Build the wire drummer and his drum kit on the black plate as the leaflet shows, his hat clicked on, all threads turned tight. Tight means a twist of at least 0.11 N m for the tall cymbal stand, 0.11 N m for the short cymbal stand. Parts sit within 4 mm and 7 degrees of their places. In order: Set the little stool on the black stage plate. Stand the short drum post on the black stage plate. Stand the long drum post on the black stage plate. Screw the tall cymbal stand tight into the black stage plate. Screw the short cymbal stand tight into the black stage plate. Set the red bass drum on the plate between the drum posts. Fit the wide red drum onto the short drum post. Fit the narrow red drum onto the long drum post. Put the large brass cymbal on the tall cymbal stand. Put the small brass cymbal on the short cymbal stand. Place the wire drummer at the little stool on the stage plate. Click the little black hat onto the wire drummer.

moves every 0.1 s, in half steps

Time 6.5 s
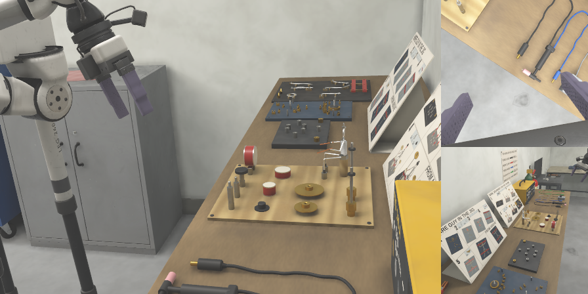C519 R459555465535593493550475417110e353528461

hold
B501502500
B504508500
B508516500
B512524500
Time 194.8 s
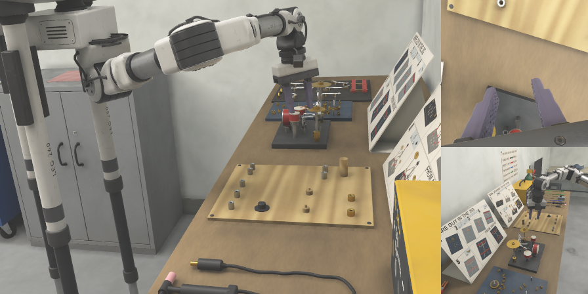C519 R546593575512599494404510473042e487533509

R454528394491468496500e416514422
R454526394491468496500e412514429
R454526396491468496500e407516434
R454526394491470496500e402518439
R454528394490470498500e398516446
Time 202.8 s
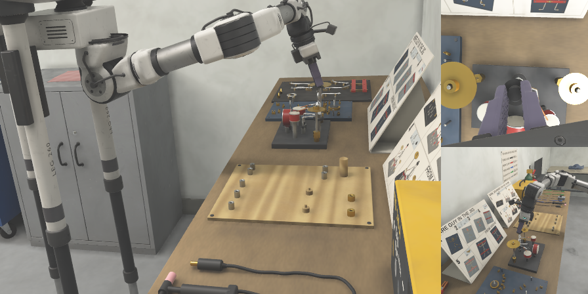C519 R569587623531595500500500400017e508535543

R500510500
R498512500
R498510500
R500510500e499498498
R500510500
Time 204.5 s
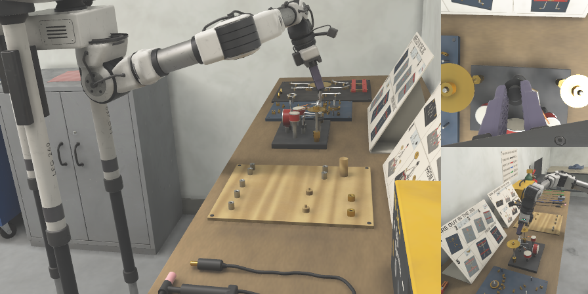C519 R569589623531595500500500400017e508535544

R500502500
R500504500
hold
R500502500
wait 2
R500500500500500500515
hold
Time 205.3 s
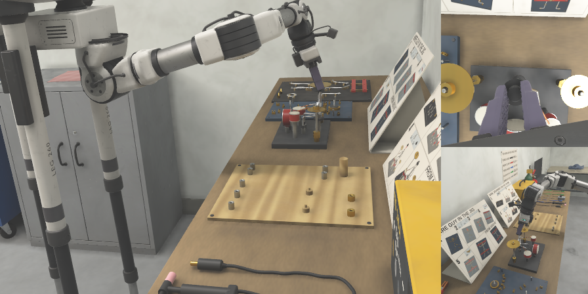C519 R569590623531595500500500400017e508536544

hold
hold
hold
hold
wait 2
R500478500500500500520
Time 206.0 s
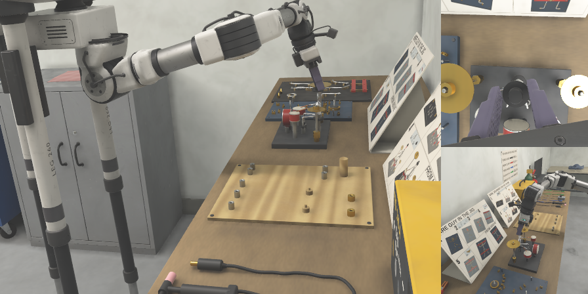C519 R569590623531595500500500400032e508536544

R498452500
R492422500e487460501
R486406499e485452502
R482396500e489466503
R482400500e496482509
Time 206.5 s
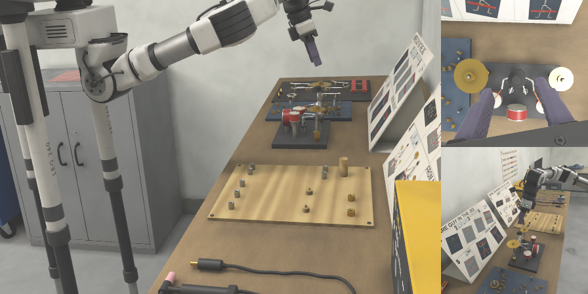C519 R566568623532595500500500400052e506528544

R485420501
R490442500500500500500
R494470501
hold
hold
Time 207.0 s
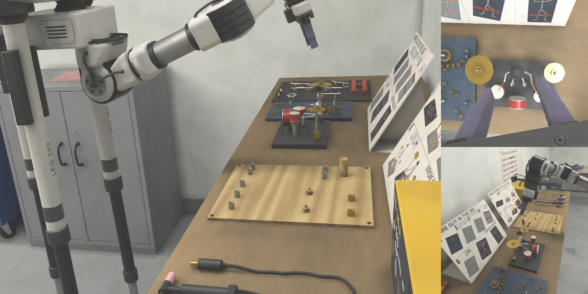C519 R565558623532595500500500400052e505525546

hold
R500500500
hold
hold
hold
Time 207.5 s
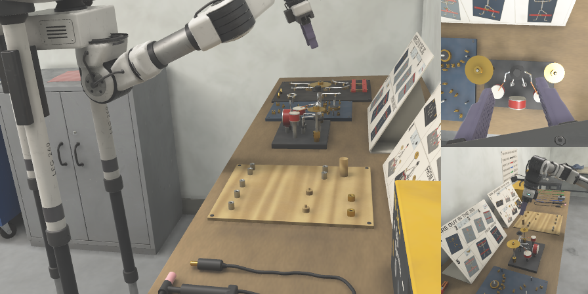C519 R565558623532595500500500400052e505525546

hold
hold
hold
hold
hold
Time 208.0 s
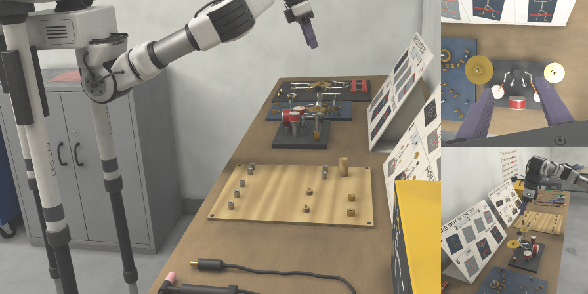C519 R565558623532595500500500400052e505525546

done
